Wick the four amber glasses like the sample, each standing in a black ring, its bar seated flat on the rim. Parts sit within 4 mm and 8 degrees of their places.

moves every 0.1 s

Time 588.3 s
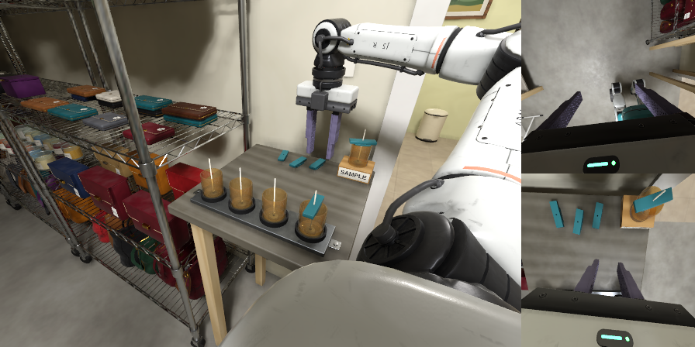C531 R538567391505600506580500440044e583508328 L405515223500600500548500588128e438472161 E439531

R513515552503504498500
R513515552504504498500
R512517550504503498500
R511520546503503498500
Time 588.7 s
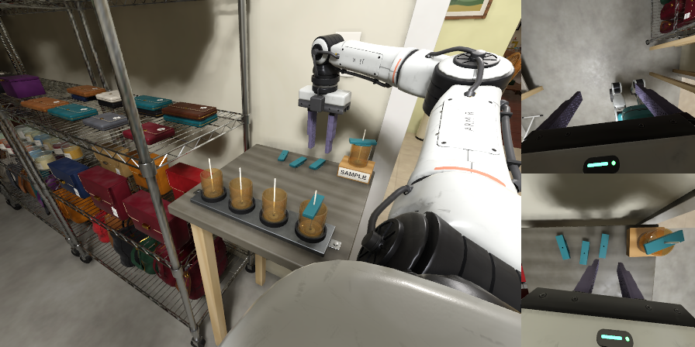C531 R543574413508599509577500436044e573515339 L405515223500600500548500588128e438472161 E439531

R509522534
R505520518502501499500
R502513508
R500506504
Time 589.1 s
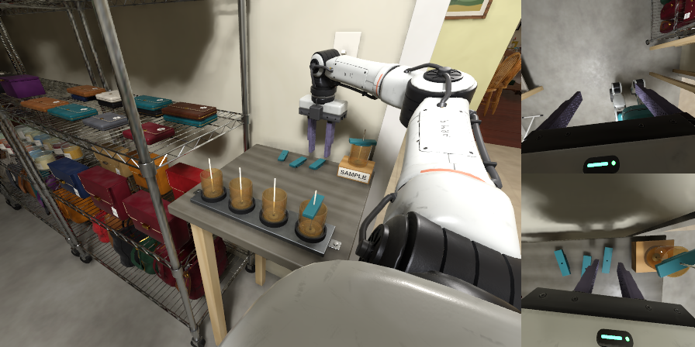C531 R545582420509599510576500435044e568521344 L405515223500600500548500588128e438472161 E439531

R500503502
R500501501
hold
hold
hold
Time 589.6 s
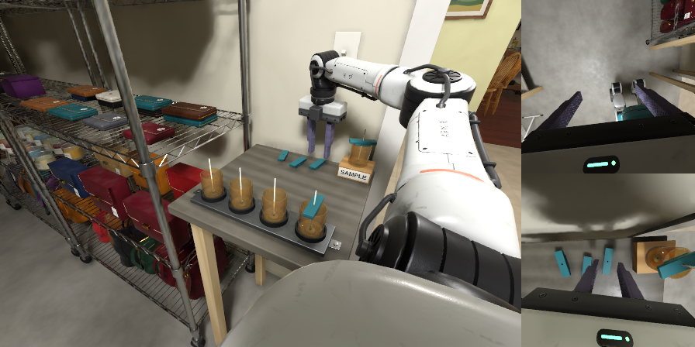C531 R545582421509599510576500435044e568522344 L405515223500600500548500588128e438472161 E439531

R500505500
R500512501500499500500
R500517502
R500518501500500500486
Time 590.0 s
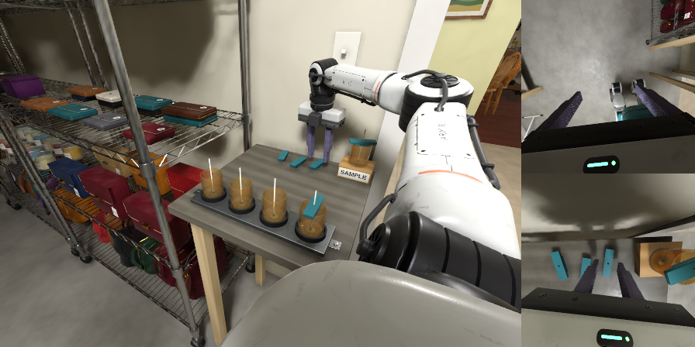C531 R545587421509599510576500435044e568523345 L405515223500600500548500588128e438472161 E439531

R500516501
R500512501
R501506501
R500502500
